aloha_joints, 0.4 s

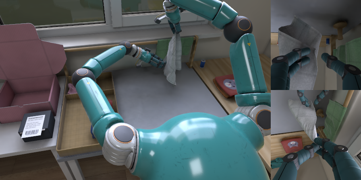R joints 167 41 -95 62 97 -115 42, 585 -116 347, 31 -42 -85, 95 12 29, 0, tips 0 -2 145, 12 4 148, -12 4 148. L joints 125 53 -79 75 -33 48 30, 628 -72 150, 1 -88 -47, 100 1 0, 24, tips 0 21 145, 12 -20 146, -12 -20 146. Torso joints 266. Base. Camera -226 253 721, 74 -15 -65, -20 -98 0
[2.185, 0.922, -1.382, 1.300, -0.573, 0.841, 0.527, 0.19, 0.000, 0.021, 0.145, 0.012, -0.020, 0.146, -0.012, -0.020, 0.146, 2.912, 0.717, -1.661, 1.080, 1.700, -2.008, 0.737, 0.00, 0.000, -0.002, 0.145, 0.012, 0.004, 0.148, -0.012, 0.004, 0.148, 0.266, 0.000, 0.000, 0.000]

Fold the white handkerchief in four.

[2.187, 0.915, -1.384, 1.300, -0.575, 0.836, 0.531, 0.09, 0.000, 0.014, 0.145, 0.012, -0.013, 0.147, -0.012, -0.014, 0.146, 2.912, 0.717, -1.661, 1.080, 1.700, -2.008, 0.737, 0.00, 0.000, 0.010, 0.139, 0.012, -0.009, 0.142, -0.012, -0.009, 0.142, 0.266, 0.000, 0.000, 0.000]
